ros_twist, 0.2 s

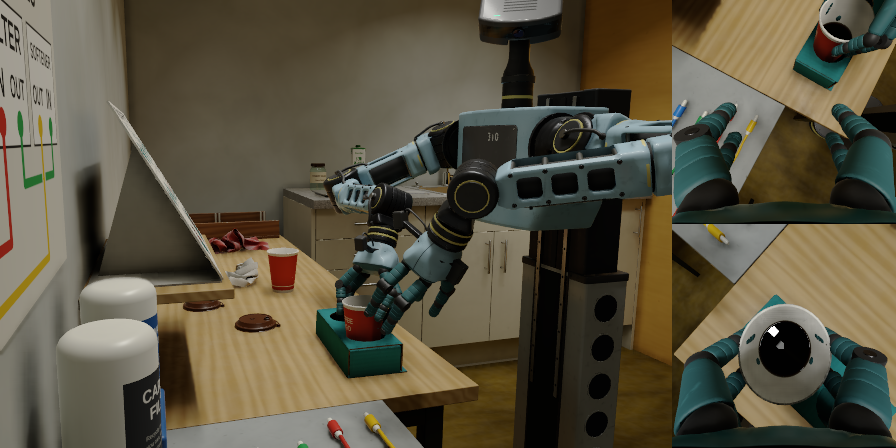R 394 55 95, 34 31 -89, 67 -74 0, 62, tips 19 -38 131, 19 40 131, -19 38 131, -19 -37 131. L 401 248 161, 24 -44 -86, -88 -47 0, 99, tips 18 58 131, 19 -58 131, -19 -58 131, -19 58 131. Base. Camera 751 1012 415, -30 -94 -15, -95 30 1

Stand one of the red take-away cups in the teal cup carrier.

right_twist: {linear: {x: 0.000, y: -0.001, z: -0.012}, angular: {x: 0.00, y: 0.00, z: 0.00}}
right_gripper: {position: 0.047}
right_thumb: {thumb_x: 0.000, thumb_y: -0.010, thumb_z: 0.001}
right_index: {index_x: 0.000, index_y: 0.014, index_z: 0.001}
right_middle: {middle_x: 0.000, middle_y: 0.020, middle_z: 0.004}
right_ring: {ring_x: 0.000, ring_y: -0.014, ring_z: 0.001}
left_twist: {linear: {x: 0.000, y: 0.000, z: 0.000}, angular: {x: 0.00, y: 0.00, z: 0.00}}
left_gripper: {position: 0.100}
left_thumb: {thumb_x: 0.000, thumb_y: 0.000, thumb_z: 0.000}
left_index: {index_x: 0.000, index_y: 0.000, index_z: 0.000}
left_middle: {middle_x: 0.000, middle_y: 0.000, middle_z: 0.000}
left_ring: {ring_x: 0.000, ring_y: 0.000, ring_z: 0.000}
cmd_vel: {linear: {x: 0.000, y: 0.000}, angular: {z: 0.00}}
